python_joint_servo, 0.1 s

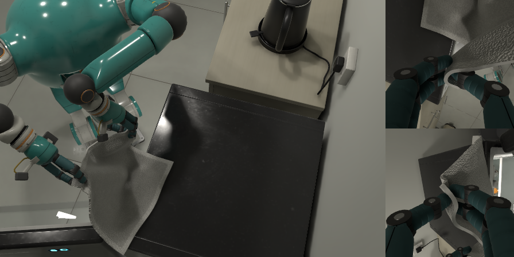R joints 132 81 -58 107 -90 70 26, 608 -135 1060, 65 41 -63, -48 -42 -77, 0, tips 0 -6 142, 12 7 145, -12 5 144. L joints 160 40 -91 83 -68 106 -52, 506 26 983, 16 29 -94, -54 -77 -33, 0, tips 0 8 146, 12 -5 147, -12 -5 147. Torso joints 270. Camera 1015 -43 1984, -39 21 -90, 48 88 0
right.servo_j([2.310, 1.409, -1.017, 1.866, -1.567, 1.214, 0.446])
right.gripper.move(0.000)
right.move_thumb(0.000, -0.006, 0.142)
right.move_index(0.012, 0.007, 0.145)
right.move_middle(-0.012, 0.005, 0.144)
left.servo_j([2.785, 0.692, -1.594, 1.444, -1.182, 1.850, -0.912])
left.gripper.move(0.000)
left.move_thumb(0.000, 0.008, 0.146)
left.move_index(0.012, -0.005, 0.147)
left.move_middle(-0.012, -0.005, 0.147)
torso.move(0.270)

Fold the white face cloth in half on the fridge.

right.servo_j([2.310, 1.408, -1.016, 1.866, -1.567, 1.215, 0.446])
right.move_thumb(0.000, 0.016, 0.129)
right.move_index(0.012, -0.013, 0.135)
right.move_middle(-0.012, -0.014, 0.135)
left.servo_j([2.783, 0.693, -1.594, 1.446, -1.183, 1.849, -0.910])
left.move_thumb(0.000, -0.025, 0.124)
left.move_index(0.012, 0.021, 0.132)
left.move_middle(-0.012, 0.021, 0.132)
